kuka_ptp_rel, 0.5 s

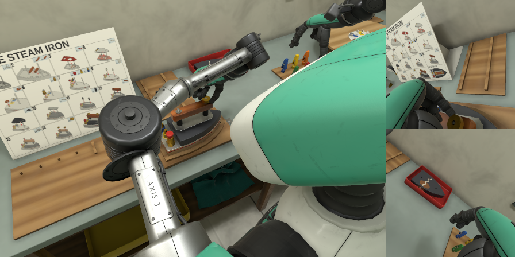R joints 99 112 -57 130 91 -80 32, 381 -420 242, 0 0 -100, 98 -20 1, 96, tips 15 -12 123, 24 106 124, 6 106 125, -10 40 66, -21 39 59. L joints 114 -8 -91 81 64 -105 111, 501 -138 150, 5 2 -100, -89 -46 -5, 11, tips 15 -28 124, 15 -64 126, 7 -43 74, -10 -40 66, -21 -39 59. Torso joints 174. Base. Camera 73 240 655, 53 -41 -75, -63 -78 -2

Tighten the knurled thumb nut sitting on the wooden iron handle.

R: PTP_REL {A1 -0.02, A2 0.09, A3 -0.17, A4 -0.14, A5 0.02, A6 0.17, A7 -0.19}
L: PTP_REL {A1 -0.06, A2 -0.29, A3 -0.02, A4 -0.43, A5 -0.07, A6 0.02, A7 -0.16}
L: GRIP(0.0)
L: SET_thumb({thumb_x 4.4, thumb_y -32.7, thumb_z -18.7})
L: SET_index({index_x 7.2, index_y 31.5, index_z -20.0})
L: SET_middle({middle_x -0.5, middle_y -0.1, middle_z -4.2})
L: SET_ring({ring_x 0.1, ring_y 0.2, ring_z -3.3})
L: SET_little({little_x 0.7, little_y -0.2, little_z -2.6})
